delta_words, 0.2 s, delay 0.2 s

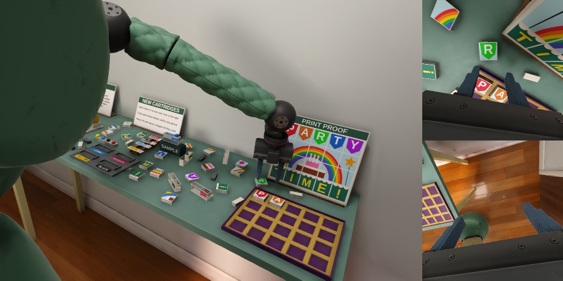R 587 217 391, 0 100 0, 85 0 -53, 110. L 213 456 735, 2 100 7, 98 0 -20, 47. Base. Camera 511, 3 42 91, 100 -7 0

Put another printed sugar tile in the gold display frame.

R right 0 L left 9 down 2 away 36 tipnear 4 ccw 14 tipleft 1 B500500500
